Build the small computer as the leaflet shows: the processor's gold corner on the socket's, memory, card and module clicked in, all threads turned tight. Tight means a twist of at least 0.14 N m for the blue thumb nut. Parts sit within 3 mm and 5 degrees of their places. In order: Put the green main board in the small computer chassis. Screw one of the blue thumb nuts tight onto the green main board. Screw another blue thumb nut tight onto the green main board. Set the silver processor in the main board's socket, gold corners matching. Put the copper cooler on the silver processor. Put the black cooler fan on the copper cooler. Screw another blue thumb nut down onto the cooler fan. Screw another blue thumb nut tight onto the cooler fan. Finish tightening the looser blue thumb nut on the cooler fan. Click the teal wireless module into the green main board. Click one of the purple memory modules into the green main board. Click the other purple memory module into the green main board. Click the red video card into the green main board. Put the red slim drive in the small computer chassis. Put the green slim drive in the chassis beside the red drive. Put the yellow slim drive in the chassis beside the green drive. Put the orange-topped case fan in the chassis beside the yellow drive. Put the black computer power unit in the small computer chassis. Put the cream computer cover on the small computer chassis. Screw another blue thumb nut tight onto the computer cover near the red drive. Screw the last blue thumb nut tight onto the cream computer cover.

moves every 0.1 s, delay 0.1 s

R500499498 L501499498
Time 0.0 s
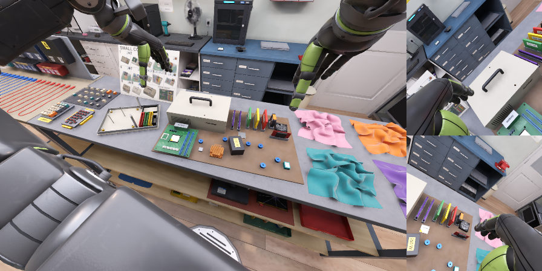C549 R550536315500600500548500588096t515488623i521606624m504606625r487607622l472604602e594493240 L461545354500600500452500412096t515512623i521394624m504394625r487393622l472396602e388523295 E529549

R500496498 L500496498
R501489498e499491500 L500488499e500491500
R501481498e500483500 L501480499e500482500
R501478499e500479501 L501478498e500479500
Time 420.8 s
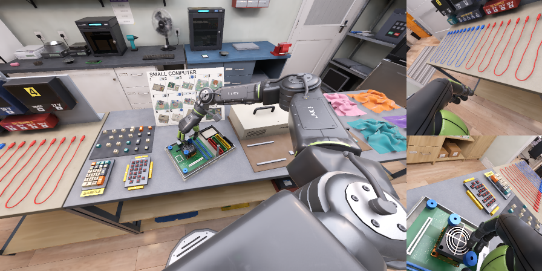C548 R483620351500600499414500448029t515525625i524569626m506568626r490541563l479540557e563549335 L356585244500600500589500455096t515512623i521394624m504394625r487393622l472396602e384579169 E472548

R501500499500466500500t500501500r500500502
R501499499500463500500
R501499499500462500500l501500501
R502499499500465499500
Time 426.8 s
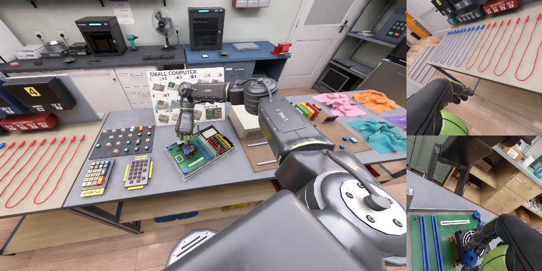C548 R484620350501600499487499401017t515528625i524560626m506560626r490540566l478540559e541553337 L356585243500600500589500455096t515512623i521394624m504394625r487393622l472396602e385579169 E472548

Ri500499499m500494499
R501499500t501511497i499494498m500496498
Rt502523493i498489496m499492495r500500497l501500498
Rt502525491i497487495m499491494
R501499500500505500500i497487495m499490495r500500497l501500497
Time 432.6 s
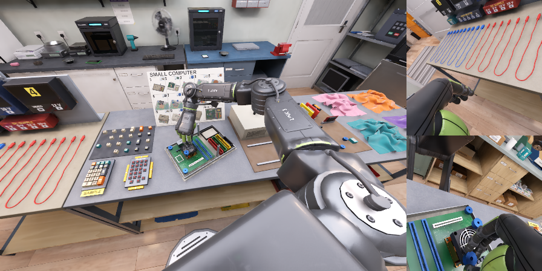C548 R483621351501600499453500412012t510531624i524557625m506559626r490540560l479540555e553551336 L356585244500600500589500455096t515512623i521394624m504394625r487393622l472396602e385579169 E472548

R500499500500522501500t512530488m499482491r500501497l500501498
Rt513529488l500501498
R501499500t514530488l500501498
Rt515530488i497487494r499501499
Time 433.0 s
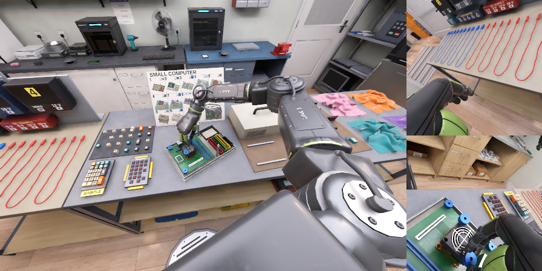C548 R483621351500600499431499428011t508532623i524557625m510558626r491541557l478541552e558550336 L356585244501600500589499455096t515512623i521394624m504394625r487393622l472396602e385579169 E472548

hold
R503499500500501500500t516530487m495482490r499501499
R502499500500507500500
R502499499501515500500t517530487r500502499
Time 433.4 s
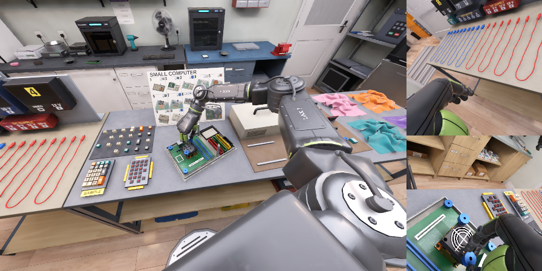C548 R483621351500600499428499431011t509532623i525557625m510558625r490542556l478541551e559550335 L356585243501600500589500455096t515512623i521394624m504394625r487393622l472396602e385579169 E472548

R502499499501520500500
R502499500500522500500
R501499500500517500500
Rt516531487m495480490
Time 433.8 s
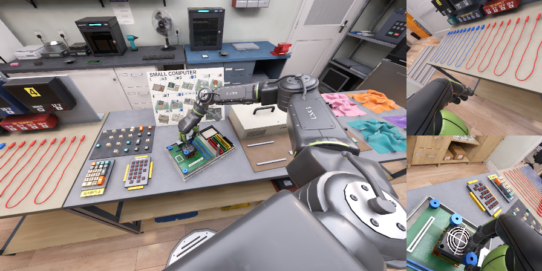C548 R483621351501600499411500454012t511531624i524557625m510559626r490543556l478541551e566548334 L356585244500600500589500455096t515512623i521394624m504394625r487393622l472396602e384579169 E472548

hold
hold
Rt514528489i497487495m500486493
Rt507513496i498494498m501494497
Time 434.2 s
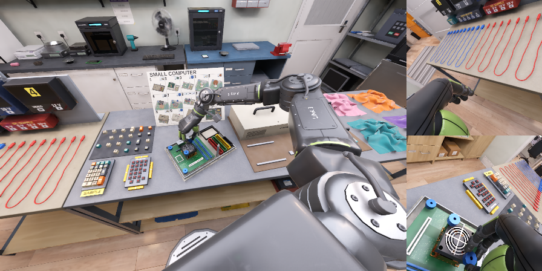C548 R483621351500600500411500455008t514532624i525559625m504552623r490543556l478541551e566548334 L356585244500600500589499455096t515512623i521394624m504394625r487393622l472396602e385579168 E472548

Rt497499500i500499499m500506502
Rt497497500i499501499m500508502
R502499497t499495500i500503500m500509502
Rt502492500i500507500m501513501r500499502l500499502
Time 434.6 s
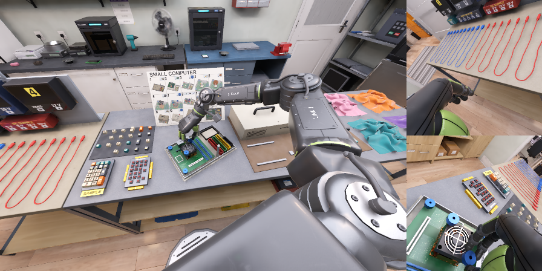C548 R483621351500600500411500455016t511529624i525561625m505560625r490543556l478541551e566548334 L356585243500600500589500455096t515512623i521394624m504394625r487393622l472396602e385579169 E472548

Rt503494500i499507500m501510500r500498506l500499503
Rt503499500m501505499r500499504l501497504
Rm501501500r500497504l501499505
Rr500498504
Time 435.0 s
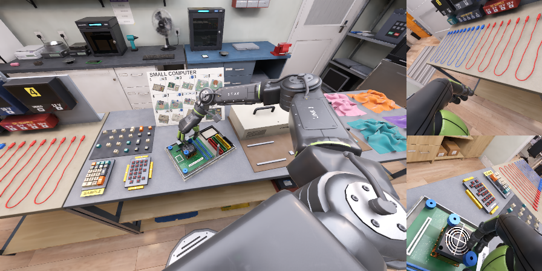C548 R483621351501600500411500455028t514525624i524568625m506568625r490541561l479539556e566548334 L356585244500600500589500455096t515512623i521394624m504394625r487393622l472396602e385579169 E472548

Rl500500503
R501490499500499500500
R501478499500497500500r500500502l500500502
R501478498500493500500
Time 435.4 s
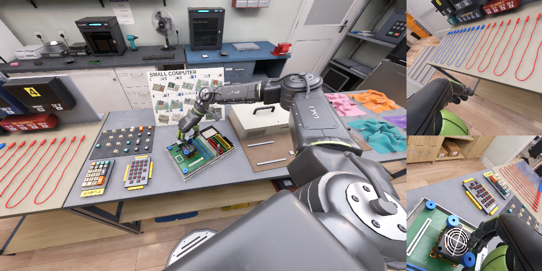C548 R483616351501600500412500453027t514525624i524568625m506568625r490540564l478539559e566546334 L356585244500600500589500455096t515512623i521394624m504394625r487393622l472396602e385579169 E472548

R501487496500487500500
R500494496500483500500r500501501
R500499496500482500500
R500500495499482500500
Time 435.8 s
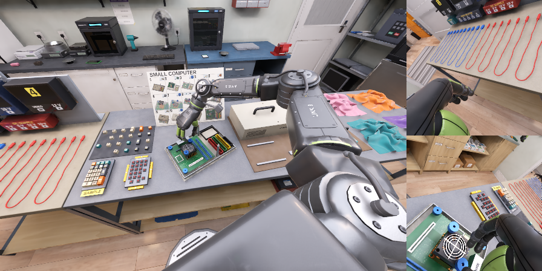C548 R483613349501600500425500434027t514525624i524568625m506568625r490540566l478539560e562546335 L356585244500600500589500455096t515512623i521394624m504394625r487393622l472396602e385579169 E472548

R500499495499482500500
R501499496500483500500
R501499495500483500500
R501499495500482500500
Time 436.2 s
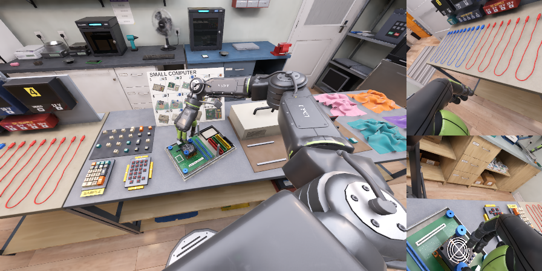C548 R483613347501600499446500416027t514525624i524568625m506568625r490540566l478539560e556548336 L356585244500600500589500455096t515512623i521394624m504394625r487393622l472396602e385579169 E472548

R501499496500482500500
R501499496500482500500
R500499495500482500500
R500499495500482500500
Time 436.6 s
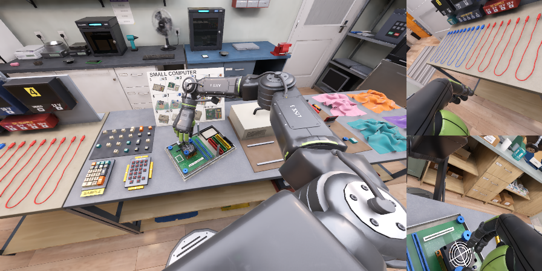C548 R482613346500600499471499404027t514525624i524568625m506568625r490540566l478539560e549548337 L356585244500600500589500455096t515512623i521394624m504394625r487393622l472396602e385579169 E472548

R501499496501483500500
R501499496501483500500
R501499495500482500500
R501499495500482500500
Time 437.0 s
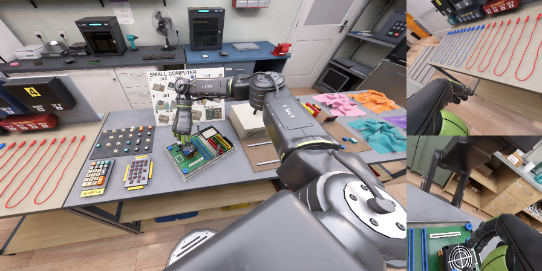C548 R482613344500600500498500400027t514525624i524568625m506568625r490540566l478539560e543548337 L356585244500600500589500455096t515512623i521394624m504394625r487393622l472396602e385579169 E472548

R501499496500483500500
R501499496500483499500
R500499496500482499500
R500499496500482500500
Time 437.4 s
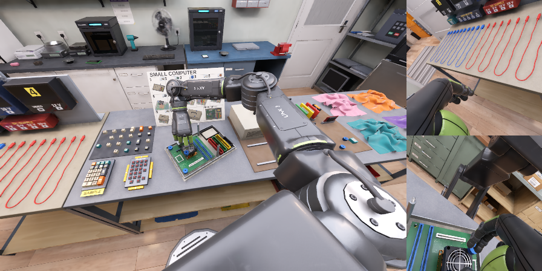C548 R482613342501600499525499403027t514525624i524568625m506568625r490540566l478539560e537548336 L356585244500600500589500455096t515512623i521394624m504394625r487393622l472396602e385579169 E472548

R501499495500482500500e488496498
R501499495500483500500e488494498
R501499496500483500500e490498498
R501499495500482500500e491499498
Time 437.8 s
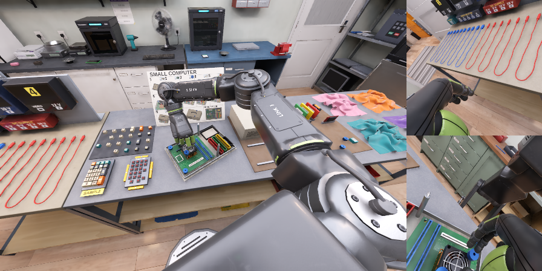C548 R482612341501600499550499413027t514525624i524568625m506568625r490540566l478539560e532546336 L356585244500600500589500455096t515512623i521394624m504394625r487393622l472396602e385578169 E472548

R501499495500482500500e491497498
R501499496500482500500e489495498
R501499496500482500500e489489497
R501499495500482500500e490489497
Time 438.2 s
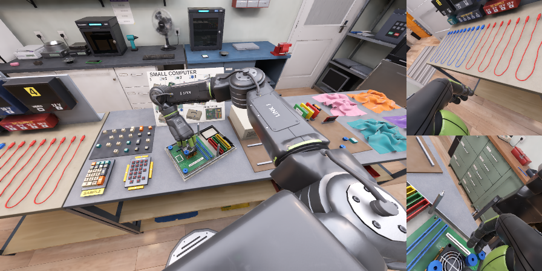C548 R482612339501600499572499431027t514525624i524568625m506568625r490540566l478539560e528544335 L356585244501600500589500455096t515512623i521394624m504394625r487393622l472396602e385578169 E472548

R500498495500483500500e491491497
R501499496500483500500e490490497
R501499496500482500500e491488496
R501499496500482500500
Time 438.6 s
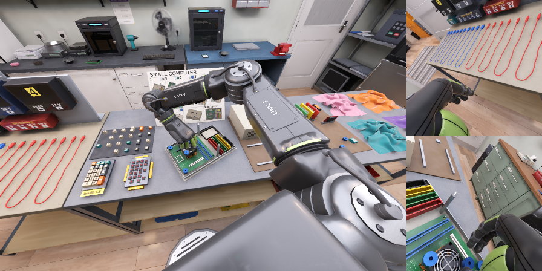C548 R481612337501600499588499453027t514525624i524568625m506568625r490540566l478539560e525539333 L356585244500600500589500455096t515512623i521394624m504394625r487393622l472396602e385579169 E472548

R501499495500482500500
R501499495500483500500
R501499496500483500500
R501499496500482500500
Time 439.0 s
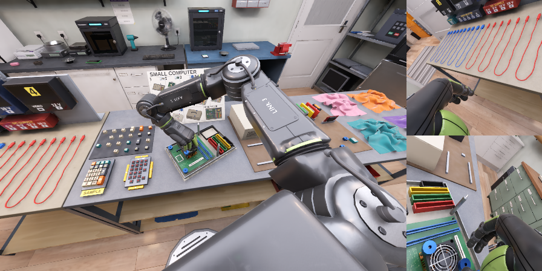C548 R481612335501600499598499478027t514525624i524568625m506568625r490540566l478539560e523537333 L356585244500600500589500455096t515512623i521394624m504394625r487393622l472396602e385578169 E472548

R501499496500483500500
R501502496500487501500
R501506497500491501500
R501505498500495500500
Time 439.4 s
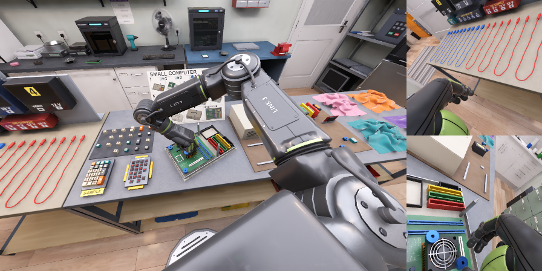C548 R481613334500600499600500499027t514525624i524568625m506568625r490540566l478539560e523536333 L356585244500600500589500455096t515512623i521394624m504394625r487393622l472396602e385578169 E472548

hold
hold
R502506499
R501512499
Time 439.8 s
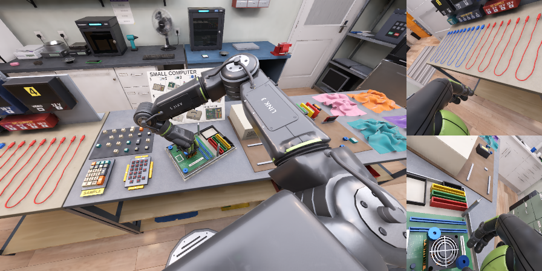C548 R481615334500600499600500501027t514525624i524568625m506568625r490540566l478539560e522537333 L356585244500600500589500455096t515512623i521394624m504394625r487393622l472396602e385578169 E472548

R501513500
R501510500501500500500
R501506500
hold
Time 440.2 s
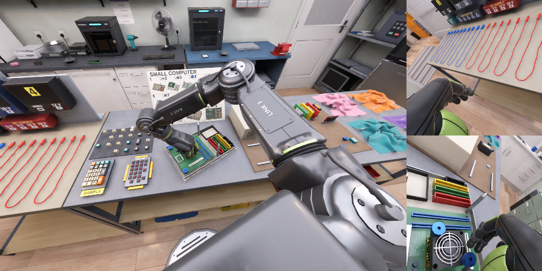C548 R481620334501600500600499501027t514525624i524568625m506568625r490540566l478539560e521540333 L356585244500600500589500455096t515512623i521394624m504394625r487393622l472396602e385578169 E472548

hold
R502499499
Rt501504501i500497501m500495500
R501499499500501501500
Rt500504500i500496500m500494500
R501498500499501500500t500506500i500494500m500494500
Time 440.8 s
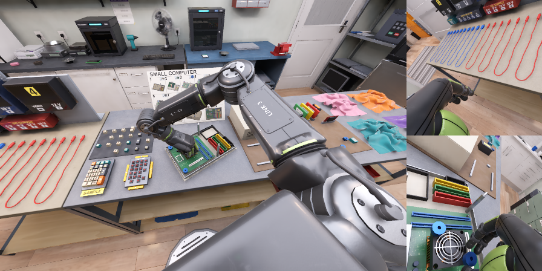C548 R481620334500600500600500500021t515528625i524565626m506564626r490540566l478539560e521540333 L356585244501600500589500455096t515512623i521394624m504394625r487393622l472396602e385578169 E472548

R502499500499502500500t500501500i500494500m500494500
R502499499i500494500m500494500
R502499499500501500500i500494499m500500499
R501499500500501500500t500507498i500498499m500498498
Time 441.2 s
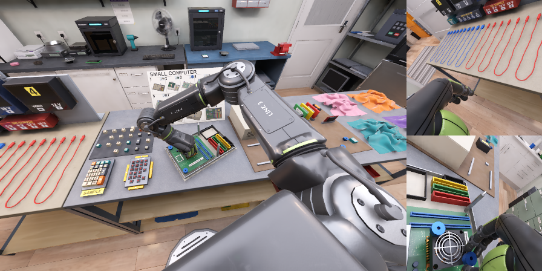C548 R481620333500600499600500498016t515528625i524559626m506559626r490540566l478539560e522540333 L356585244501600500589500455096t515512623i521394624m504394625r487393622l472396602e385578169 E472548

R501499500500503500500t501514496i499496498m500495497r500500498l501500498
R501499499500513500500t501516496i499495498m500493498r500500497
R501499499500524500500r500500497l501500497
R502499499500535500500i498494498r500500497
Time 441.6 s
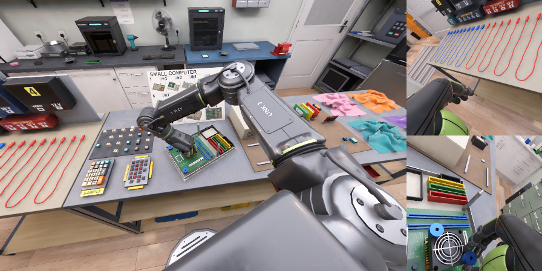C548 R481620333500600499599500484013t514531624i524559625m507559625r490540564l479539558e522542333 L356585244501600500589500455096t515512623i521394624m504394625r487393622l472396602e385578169 E472548

R502499499500542500500t503513497m499493497r500500497l501500497
R501499499500545500500t504514496i498493498r500500497e513504503
R501499498501545500500i499494498r500500497l500500498
R501499498501545501500r500500497l500500498
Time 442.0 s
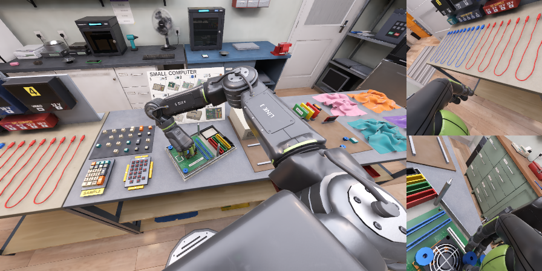C548 R481619333501600500569499427013t513531625i524559625m506558625r490540560l479539555e528543335 L357584244501600500589499455096t515512623i521394624m504394625r487393622l472396602e384578169 E472548

R501499499500545501500t504515496l500500498
R501499499499546501500t504514496r500501498l500501498
R500499499500546500500t504516495i498493497
R500499499500545500500t505517495m500493497l500501499
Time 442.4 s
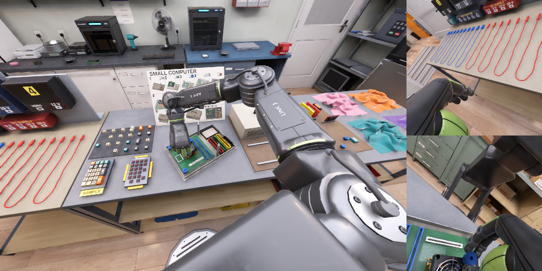C548 R480619333501600500505500400012t514530625i524558625m506558625r490540558l479540552e542545337 L356584243500600500589500455096t515512623i521394624m504394625r487393622l472396602e384578169 E472548

R501499499500545501500t505519494i498492497m500492496r499501499l500501499
R501499499500546501500t504514496i499494498m500494497
R500499500500545500500t505515495i498493498r500501499l500501499e534489495
R500498500500540500500t505517495m499493497r500502499
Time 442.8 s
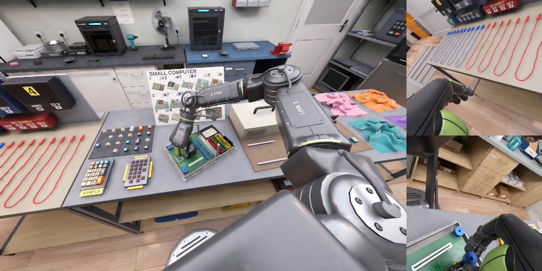C548 R480620333501600500440500420012t513531624i524558625m506558625r490541557l478541551e558542335 L356584243501600500589500455096t515512623i521394624m504394625r487393622l472396602e384578169 E472548

R501499499500532501500t506519494i498491497m499492496
R500499499500519501500t506517495i498492497m500493497
R500498499t506516496i498493498
Rt506517495
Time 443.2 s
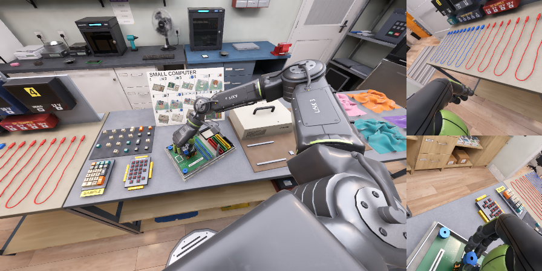C548 R480620333501600499414500449012t513530624i524558625m506558625r490543556l478542551e564540334 L356585244500600500589500455096t515512623i521394624m504394625r487393622l472396602e384579169 E472548

Rt506519494i498492497m499492497
Rt505515496i499494498m499494498
Rt502505499i500498499m500498499
R501499500501497500500t500499500i500501500m501501500 L501499499
R501499499501488500500t500497500i500504500m501504500
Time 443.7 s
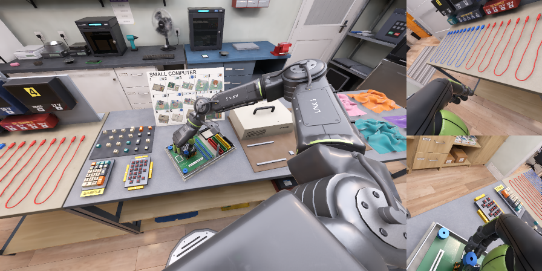C548 R480620333501600499415500448014t513529625i524559625m506559626r490543556l478542551e564540334 L356585244500600500589500455096t515512623i521394624m504394625r487393622l472396602e384579169 E472548

R501499499500478500500t500495500i500505500m500505500
R501499499500469500500t501494500i500509500m500510500r500498504l500498504
R501499500500462500500t502497500i500507500m500507500r500499503l500499503
R502500499500458500500t502500500i500504500m500504500r500498507l501498506
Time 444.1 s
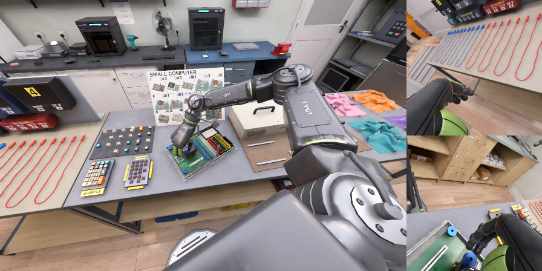C548 R480620333500600500446500416029t514523625i524567625m507568626r490542559l478540554e555544336 L356585244500600500589500455096t515512623i521394624m504394625r487393622l472396602e384579169 E472548

R502500499500459500500t501502500r500500504l501500503
R502499499500463500500r500500504l500500503
R502499499500470499500r500500502l500500502
R501499499500483499500r500500502
